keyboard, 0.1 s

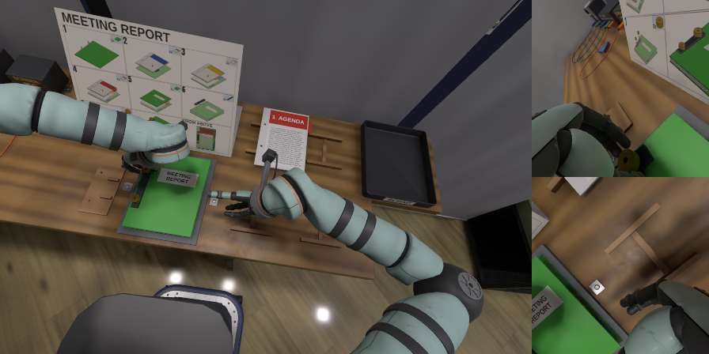R -34 561 190, -93 34 12, 34 94 -4, 81, tips 13 -10 103, 18 89 104, 3 90 105. L -236 633 299, 0 100 0, 99 0 -12, 27, tips 12 -20 105, 18 -59 105, 3 -59 105. Base. Camera 679, 11 90 42, 99 -12 0

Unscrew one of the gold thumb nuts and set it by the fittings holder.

L> e11 x1
